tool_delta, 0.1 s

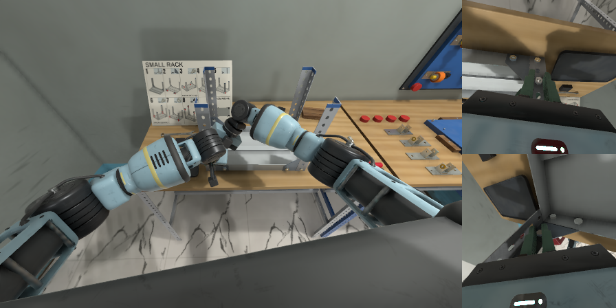R -77 496 431, -59 77 -23, 79 61 0, 12. L -81 502 396, -12 89 44, -99 -13 1, 18. Base. Head -10 49. Camera 577, 0 75 66, 100 0 0

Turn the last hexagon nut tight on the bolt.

R500500501500500500488 L501501502546500477500 B500500500 E499500
